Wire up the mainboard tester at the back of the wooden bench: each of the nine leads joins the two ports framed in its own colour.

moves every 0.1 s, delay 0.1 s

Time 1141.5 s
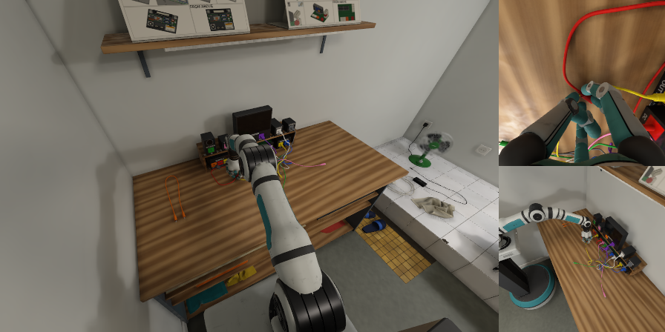C543 R480704446501600503547497588035t500528600i512496647m515519647r486519647l488496647e506597356

R501502499
hold
R501501499t500501501
hold
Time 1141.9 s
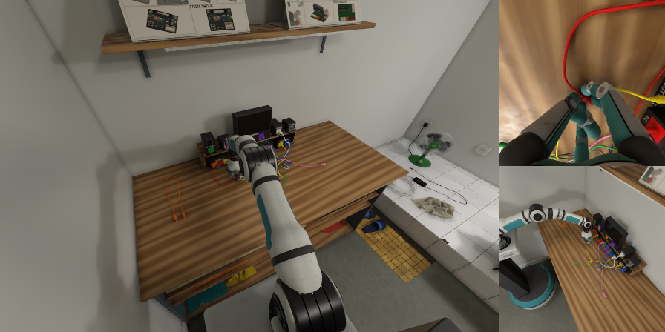C543 R480705446501600503547497588034t500527599i512496647m515519647r486519647l488496647e506597357

hold
hold
R499499499499498500500
R498500499498497501500
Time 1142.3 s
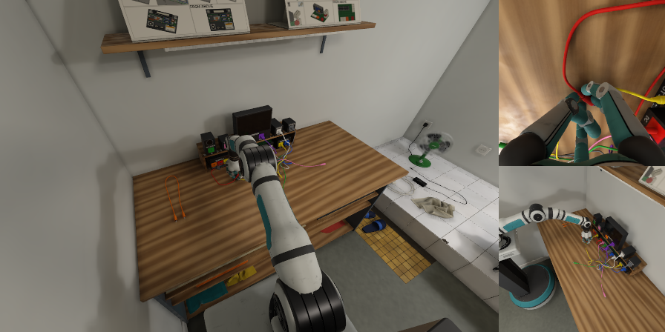C543 R480705446501600502547497588035t500528600i512496647m515519647r486519647l488496647e506597357

Rt500499499
hold
R501499499
hold
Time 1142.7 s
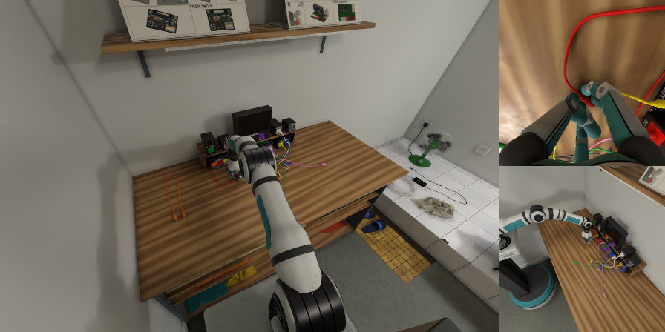C543 R479705446500600501545499589034t500528599i512496647m515519647r486519647l488496647e506599357

Rt500500501
hold
Ri495502499m497496500r503496500l505502499
hold
